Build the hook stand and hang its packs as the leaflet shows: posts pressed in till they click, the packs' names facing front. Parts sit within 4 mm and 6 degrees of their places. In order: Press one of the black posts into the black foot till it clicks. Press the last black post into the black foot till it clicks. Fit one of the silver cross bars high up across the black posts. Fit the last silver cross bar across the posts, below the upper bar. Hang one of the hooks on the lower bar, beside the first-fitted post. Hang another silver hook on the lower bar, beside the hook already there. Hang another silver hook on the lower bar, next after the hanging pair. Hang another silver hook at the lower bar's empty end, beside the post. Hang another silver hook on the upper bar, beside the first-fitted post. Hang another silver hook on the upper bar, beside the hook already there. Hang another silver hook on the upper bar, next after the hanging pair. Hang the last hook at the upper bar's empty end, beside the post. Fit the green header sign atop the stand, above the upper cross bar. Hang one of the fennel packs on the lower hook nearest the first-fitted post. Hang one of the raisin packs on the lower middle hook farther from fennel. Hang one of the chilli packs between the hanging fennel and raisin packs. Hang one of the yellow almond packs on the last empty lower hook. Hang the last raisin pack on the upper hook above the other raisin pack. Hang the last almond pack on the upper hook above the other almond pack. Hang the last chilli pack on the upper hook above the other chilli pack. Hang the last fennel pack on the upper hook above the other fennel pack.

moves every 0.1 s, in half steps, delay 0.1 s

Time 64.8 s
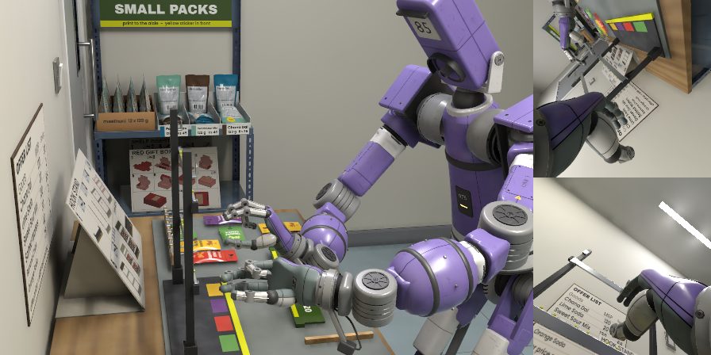C518 R482630572402502480497400504040t515519624i524574626m507575625r490540566e546645655 L487622489407489466535489407040t515481625i524426625m507426625r490460566e604609519

B515513501
R498502494 B524521502
B528525502
B526523502
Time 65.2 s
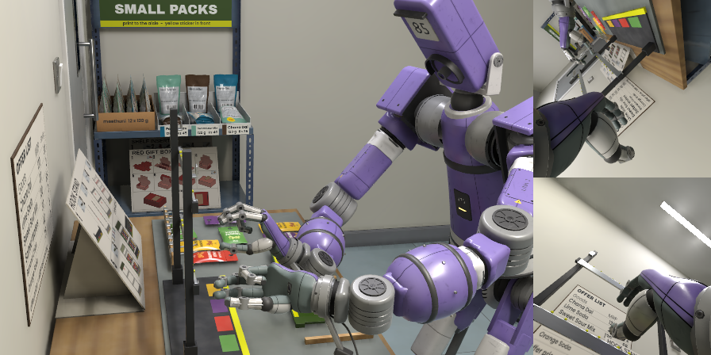C518 R479630564402502480497400504040t515519624i524574626m507575625r490540566e543645648 L485622481407489465536489407040t515481625i524426625m507426625r490460566e601609512

B518516501
hold
hold
hold
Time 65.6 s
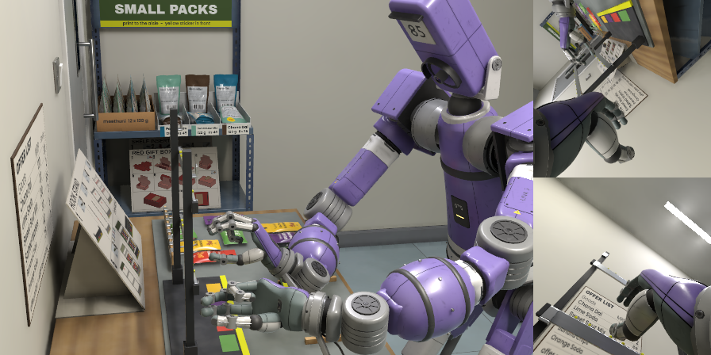C518 R476630555402502480497400504040t515519624i524574626m507575625r490540566e539645637 L481622471407489465536490407040t515481625i524426625m507426625r490460566e598609502

hold
hold
hold
hold
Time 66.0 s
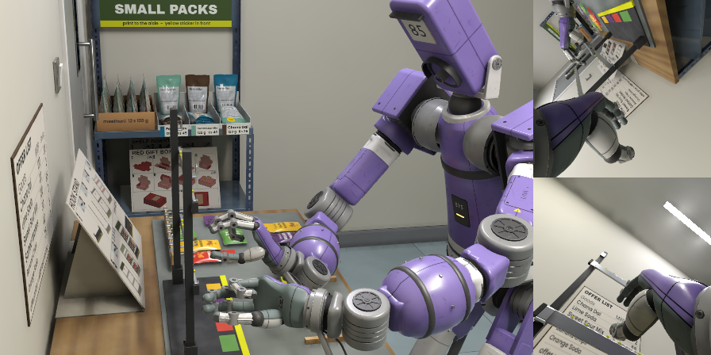C518 R476630556402502480497400504040t515519624i524574626m507575625r490540566e539645638 L482622472407489465536489407040t515481625i524426625m507426625r490460566e598609503

hold
Rt500498500i500503500m499498499
Rt500491501i498512501m498486491
Rt500479501i496523501m499472473
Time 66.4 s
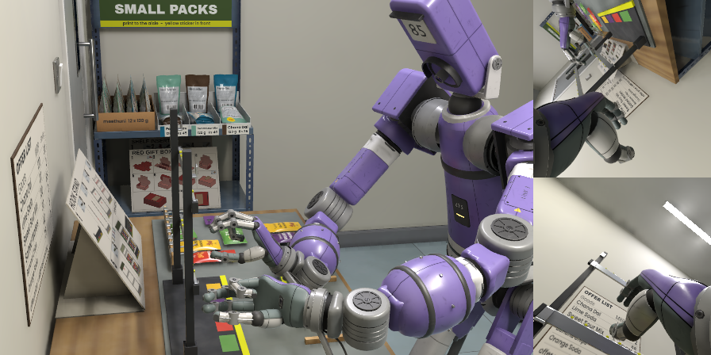C518 R476630556402502480497400504041t515518624i524576626m506573625r490540566e539645638 L482622473407489465536489407040t515481625i524426625m507426625r490460566e598609503

Rt500473499i495526498m500473462
Rt500478497i494519496m502486464
Ri495508497m501498479
Rm500498491
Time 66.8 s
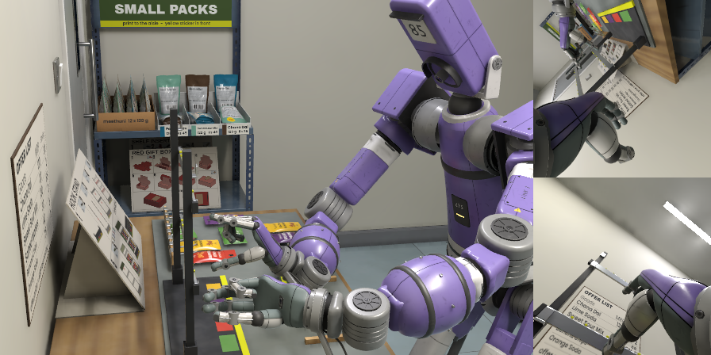C518 R476630556402502480497400504067t515491624i517601625m506544582r490540566e539645638 L482622473407489465536489407040t515481625i524426625m507426625r490460566e598609503

Rm500499494
Rt500499500m500499496
hold
R499504515500498494500t500512502i500495501
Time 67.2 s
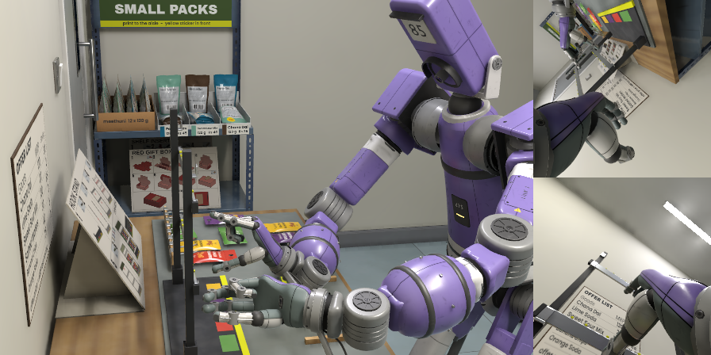C518 R476630556402502480497400504071t515488623i515603625m506544575r490540566e539645638 L482622473407489465536489407040t515481625i524426625m507426625r490460566e598609503

R499508545497496480500t500518502i500489501
R499514579496494465500i500489500
R497518603496490453500t500511500
R494522613496490448500t500511500i500493499e503500628
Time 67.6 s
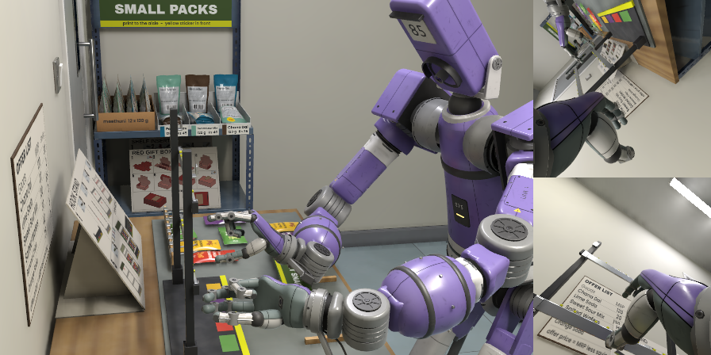C518 R476633567405519476479402506048t515504625i516591626m506544575r490540566e540648649 L482622473407489465536489407040t515481625i524426625m507426625r490460566e598609503

R489522617498490446500t500513500i499488500e500484630
R484522614500492447500t500511500i500487500e496466625
R477524612503492444500t500509500i500488500e493448622
R470524611507492442500t500508500i500488500e489428617
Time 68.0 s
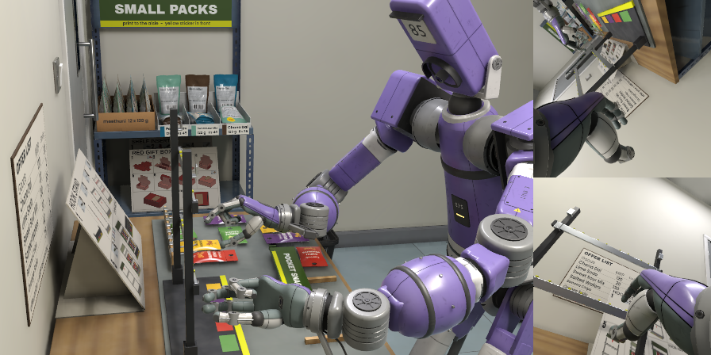C518 R474639591421553469443418504028t515518625i515578625m506544574r490540566e540645676 L482622473407489465536489407040t515481625i524426625m507426625r490460566e598609503

R462526607509492443500t500509500i500489500e485414605
R450528605513492442500t500502499i500496499e482402593
R441528596518492443500t500500499i500499500e479404567
R427524588525494444500t500501500i500499500
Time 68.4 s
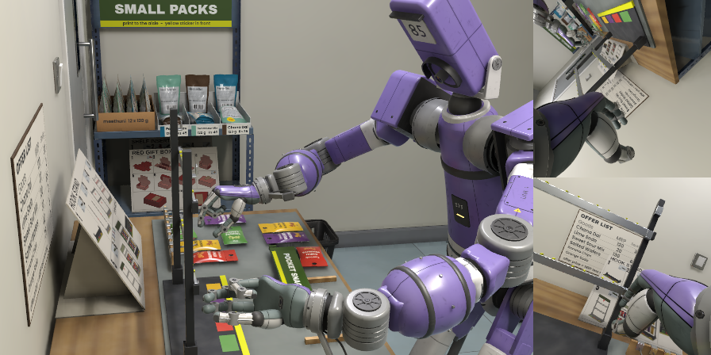C518 R467646613451582471415448495016t515525624i515568625m506544574r490540566e538628698 L482622473407489465536489407040t515481625i524426625m507426625r490460566e598609503

R413524578532494446500t501508499i501493499m500500499r500500499
R407528561532494452500t500500501i500499500m500500499r500500501
R409540541533494461500t500501500i500499500m500500501
R428552524528494471500t500506499i500495499m500500499r500500499
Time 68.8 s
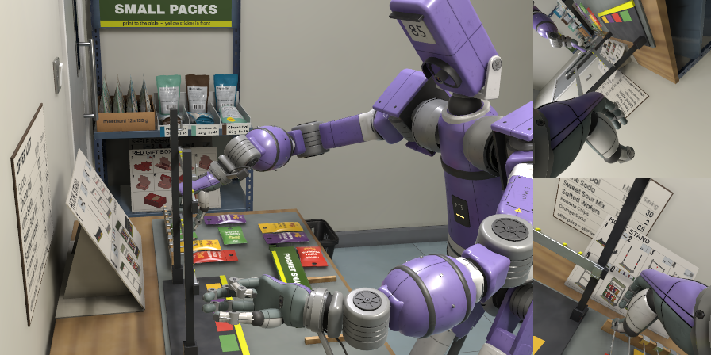C518 R450652629485598488403483484012t515528624i516565625m506544574r490540566e530615699 L482622473407489465536489407040t515481625i524426625m507426625r490460566e598609502

R459558510517496483500t500503499i500499500m500500501r500500499
R487552505t500499500i499501500r500499500
R500530500m500500501r500500501
R502510499
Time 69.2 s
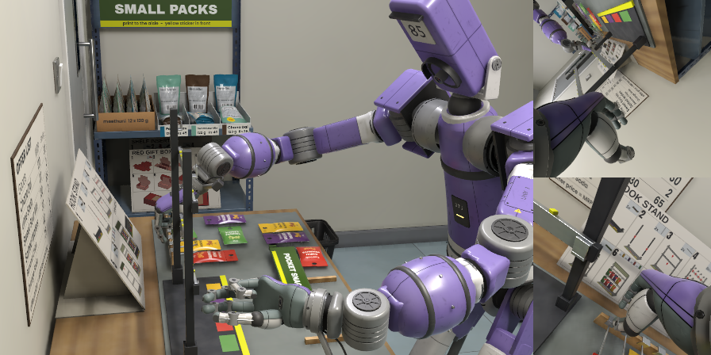C518 R442663633496600499402496480009t515530624i515565625m506543575r490540566e525617688 L482622473407489465536489407040t515481625i524426625m507426625r490460566e598609502

hold
hold
hold
hold
R501514504502498499500
